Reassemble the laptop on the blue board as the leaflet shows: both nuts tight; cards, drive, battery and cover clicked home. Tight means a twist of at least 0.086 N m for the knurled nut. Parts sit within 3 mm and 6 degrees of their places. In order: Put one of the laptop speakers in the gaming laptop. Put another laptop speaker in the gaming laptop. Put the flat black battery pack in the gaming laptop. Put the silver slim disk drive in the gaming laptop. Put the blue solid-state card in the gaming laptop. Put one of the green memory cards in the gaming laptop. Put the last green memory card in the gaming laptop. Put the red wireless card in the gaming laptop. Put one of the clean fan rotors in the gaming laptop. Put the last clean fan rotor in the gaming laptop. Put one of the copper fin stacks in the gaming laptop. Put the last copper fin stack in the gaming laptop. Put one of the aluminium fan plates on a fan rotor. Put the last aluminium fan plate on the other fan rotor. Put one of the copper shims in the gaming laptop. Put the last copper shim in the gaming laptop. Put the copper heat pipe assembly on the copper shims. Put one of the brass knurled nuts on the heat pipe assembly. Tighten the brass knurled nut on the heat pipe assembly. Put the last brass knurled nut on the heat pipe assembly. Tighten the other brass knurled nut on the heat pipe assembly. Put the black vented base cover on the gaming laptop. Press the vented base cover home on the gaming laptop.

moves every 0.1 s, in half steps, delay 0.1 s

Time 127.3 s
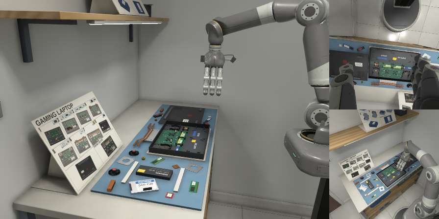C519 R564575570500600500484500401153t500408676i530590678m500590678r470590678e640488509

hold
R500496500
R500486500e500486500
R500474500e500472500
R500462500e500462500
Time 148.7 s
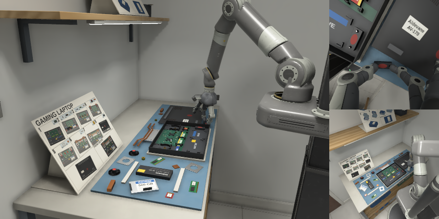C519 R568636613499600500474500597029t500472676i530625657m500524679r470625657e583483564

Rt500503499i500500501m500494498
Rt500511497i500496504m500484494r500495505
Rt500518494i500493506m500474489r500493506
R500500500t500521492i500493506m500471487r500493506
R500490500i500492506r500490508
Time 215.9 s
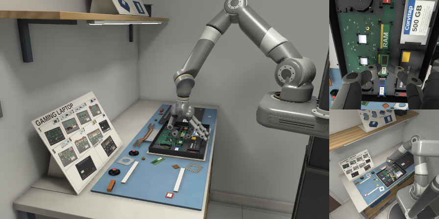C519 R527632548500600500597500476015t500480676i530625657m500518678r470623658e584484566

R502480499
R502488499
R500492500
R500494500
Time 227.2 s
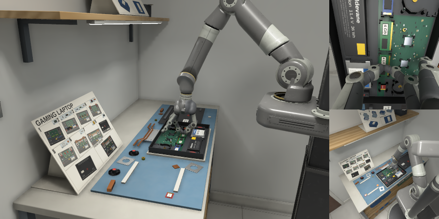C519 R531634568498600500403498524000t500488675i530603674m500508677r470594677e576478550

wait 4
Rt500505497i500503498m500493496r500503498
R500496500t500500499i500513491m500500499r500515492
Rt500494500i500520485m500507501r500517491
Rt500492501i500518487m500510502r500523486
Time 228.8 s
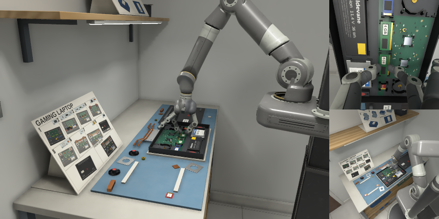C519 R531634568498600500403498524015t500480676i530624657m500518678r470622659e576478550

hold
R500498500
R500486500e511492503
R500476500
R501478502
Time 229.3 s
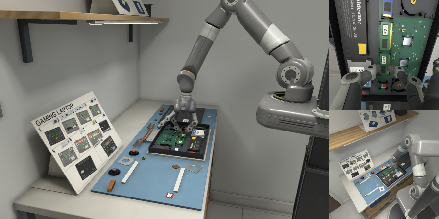C519 R531630568498600500403498524015t500480676i530625657m500518678r470622659e578476550

R499484498
R499490498
R500492500
hold
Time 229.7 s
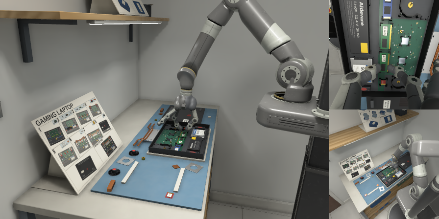C519 R531628567498600500403498524015t500480676i530625657m500518678r470622659e580474549

hold
hold
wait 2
R496492478500510500500t500502499i500499501m500497499r500502498
R492484450500520500500t500505498i500496504m500492497r500499500
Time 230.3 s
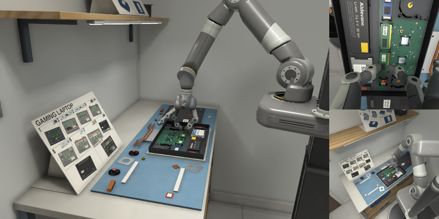C519 R531628566498600500404498527015t500480676i530625657m500518678r470622659e580474548

R486486417500530500500t500502499i500500501m500497499r500502498
R483496390499540498500t500504499i500497503m500494498r500501499
R480500379499546498500t500499501i500502498m500504502
R480500374499548498500r500505496
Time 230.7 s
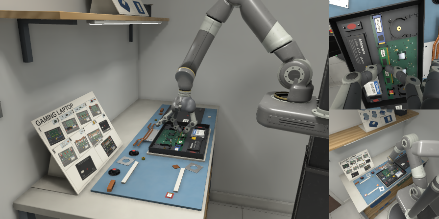C519 R526626540499600500418499557008t500483675i530622659m500513677r470619662e575471532

R482498374500548500500m500504502
R482500374500546500500i500503497
R480500373500546500500
R478500373500548500500r500501499
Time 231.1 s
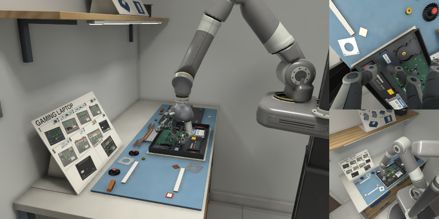C519 R522626516499600501440499580011t500482676i530622659m500516678r470624658e570470511

R480500374499548498500r500501499
R480500374498548501500
R480500374498548501500
R480498374498546501500
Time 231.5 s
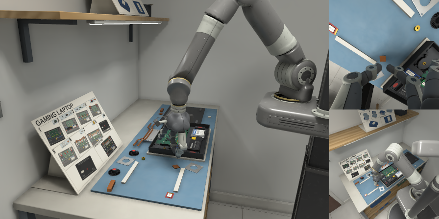C519 R517626488500600500474500597011t500482676i530622659m500516678r470625657e570473490

R480500374500546500500
R481500376500548500500
R482500378498546501500
R482502387498542501500
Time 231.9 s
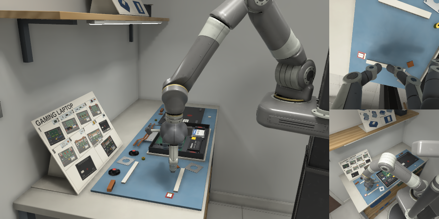C519 R512626457501600500514500599011t500482676i530622659m500516678r470625657e572479471

R488514416498532501500e502530449
R493524446498522501500e493528469
R495526474e491522484
R498522492e492514494
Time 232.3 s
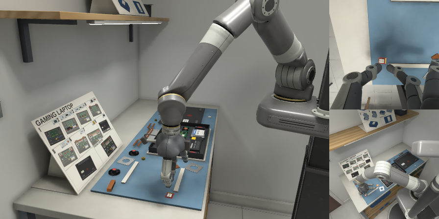C519 R510630447501600500528500596011t500482676i530622659m500516678r470625657e571485462

R500514500501500502500e494508500
R500508500e496504499
Re498500501
hold
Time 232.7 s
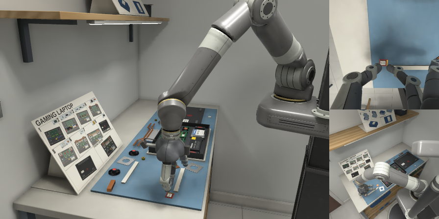C519 R510632446500600500528500596011t500482676i530622659m500516678r470625657e570486462

hold
R501500502
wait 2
R501504502
R501508502
R501510502498498501500
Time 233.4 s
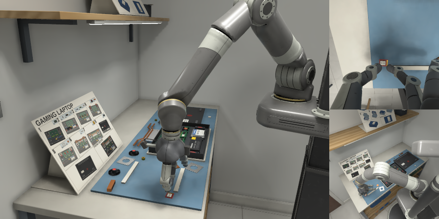C519 R510633447500600500528500596011t500482676i530622659m500516678r470625657e570487462

R500510500
R500514500
R500518500
R500522500
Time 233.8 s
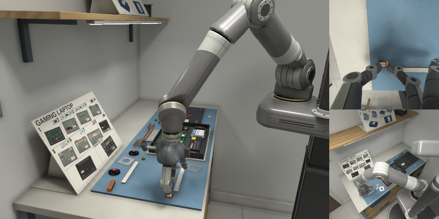C519 R510636447500600499527501596011t500482676i530622659m500516678r470625657e568489462

R500520500
R502512499
hold
hold
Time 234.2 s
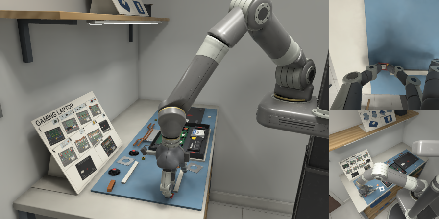C519 R510639447500600499527501596011t500482676i530622659m500516678r470625657e567490462

Rt500504500i500503498m500495500
hold
hold
Rt500505500m500494500
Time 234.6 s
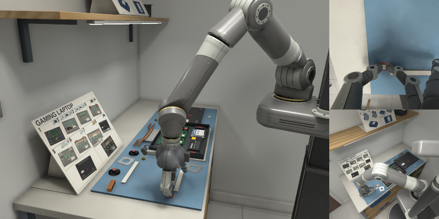C519 R510639447500600499527501596007t500485676i530624657m500515678r470625657e567490462

Rt500501500m500498499
Rt500503498i500498502m500493497r500498502
Rt500506497i500493506m500488495r500493506
Rt500508497m500485494
R500498500t500508497i500492506r500492506
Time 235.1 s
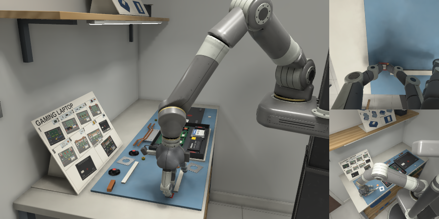C519 R510639447500600499527501596007t500485676i530620661m500515678r470620661e567490462

R499484498i500492506r500492506
R500476500i500492506r500492506
R502478501i500492505r500492505
R501486502i500492505r500492505
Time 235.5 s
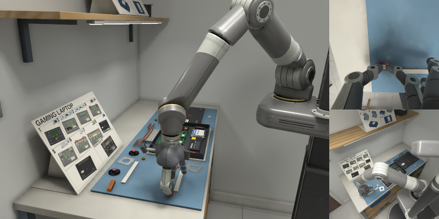C519 R510635447500600499527501596007t500485676i530612667m500515678r470612667e569488462

R498490499i500492505r500492505
R499494498i500492505r500492505
Ri500492505r500492504
R501498502
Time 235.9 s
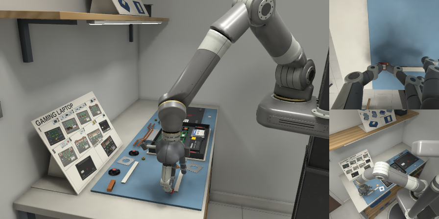C519 R510634447500600499527501596007t500485676i530603673m500515678r470603673e569487462

hold
Rr500496502
hold
hold
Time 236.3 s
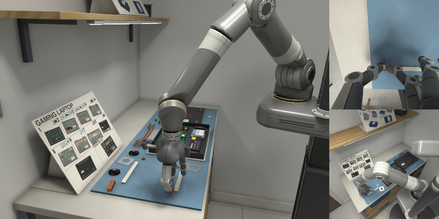C519 R510633447500600499527501596007t500485676i530598675m500515678r470596676e570487463

R501476510
R505456526
R509460562
R516480599
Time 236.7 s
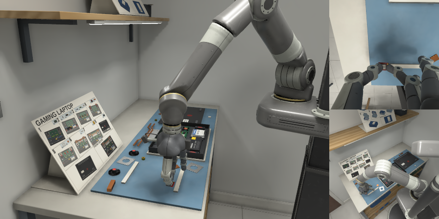C519 R511627453499600499527501596007t500485676i530598675m500515678r470595677e572481467

R517494618501498498500
R521498623
R521500623500498500500
R521500623500498500500
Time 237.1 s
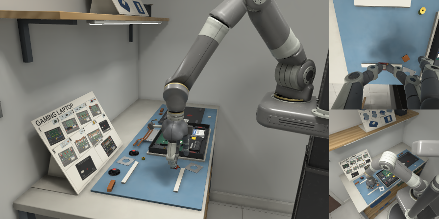C519 R516626480500600499526501597007t500485676i530598675m500515678r470595677e571475482

R519500624
R519500624502498499500
R521500623
R521500623500498500500
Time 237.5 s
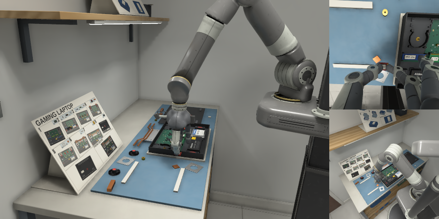C519 R521626507500600500525501597007t500485676i530598675m500515678r470595676e570472498

R519500624
R519500624502498499500
R520500621
R520500621
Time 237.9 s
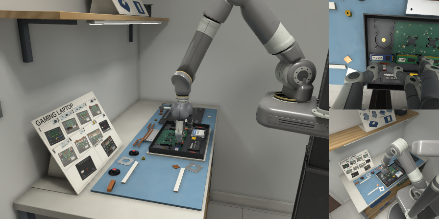C519 R526626535500600500523500597007t500485676i530598675m500515678r470595676e570471514

R519500624500498500500
R519500624
R521500623502498499500
R520500621
